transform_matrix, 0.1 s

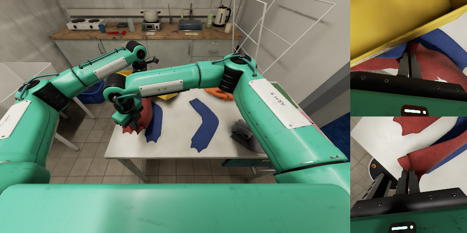R 422 178 987, 1 0 -100, 88 -47 1, 4. L 681 173 986, -1 0 -100, -90 -44 1, 4. Base. Head 0 52. Camera 132 2 1424, 62 0 -79, 0 -100 0
right matrix: 0.466 0.885 0.010 0.422 0.885 -0.466 -0.002 0.178 0.003 0.010 -1.000 0.987; gripper: 0.004
left matrix: 0.437 -0.899 -0.007 0.681 -0.899 -0.437 -0.003 0.173 0.000 0.008 -1.000 0.986; gripper: 0.004
base: 0.000 0.000 0.000
head: -0.001 0.901

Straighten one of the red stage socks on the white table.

right matrix: 0.465 0.885 0.010 0.422 0.885 -0.465 -0.002 0.173 0.002 0.010 -1.000 0.987; gripper: 0.001
left matrix: 0.437 -0.899 -0.006 0.682 -0.899 -0.437 -0.003 0.168 0.000 0.007 -1.000 0.987; gripper: 0.001
head: 0.000 0.901
